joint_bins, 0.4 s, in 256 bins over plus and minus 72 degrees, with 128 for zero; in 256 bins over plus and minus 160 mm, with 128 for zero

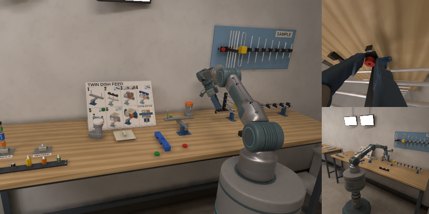R joints 33 60 46 -28 90 121, 541 -477 101, -46 -27 -85, 50 -87 1, 29. Torso joints 164. Base. Camera -312 943 631, 67 -67 -33, -69 -72 5

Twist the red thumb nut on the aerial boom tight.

125 99 184 110 69 86 102 128 128 128 128
